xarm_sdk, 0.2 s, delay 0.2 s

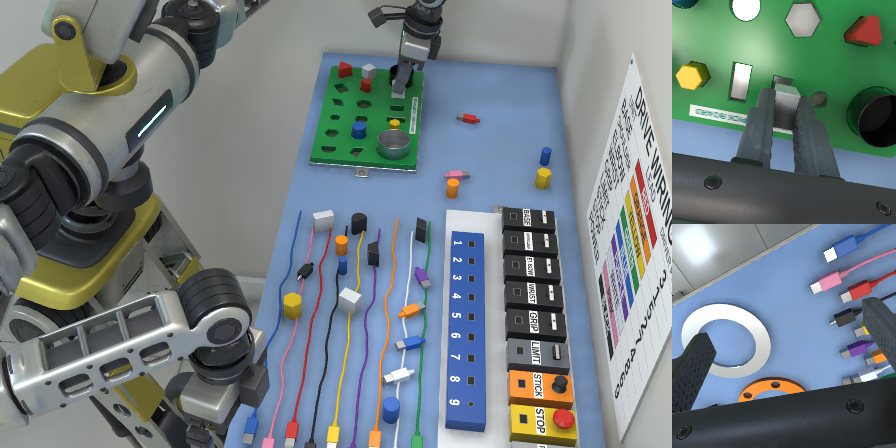R 380 -315 982, 0 0 -100, 0 100 0, 110. L 321 503 925, -24 -6 -97, -24 97 0, 15. Base. Camera 680 -759 1800, -26 68 -69, 93 36 0
right.set_servo_cartesian([380.3, -315.3, 981.6, 180.0, 0.0, -180.0])
right.set_gripper_position(850)
left.set_servo_cartesian([321.0, 502.6, 925.4, 179.9, -14.0, -166.0])
left.set_gripper_position(115)
base.move(0.0, 0.0, 0.0)

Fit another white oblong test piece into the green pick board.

right.set_servo_cartesian([380.4, -315.3, 981.6, 180.0, 0.0, -180.0])
left.set_servo_cartesian([320.1, 501.7, 894.4, 179.9, -14.1, -166.0])
left.set_gripper_position(1)
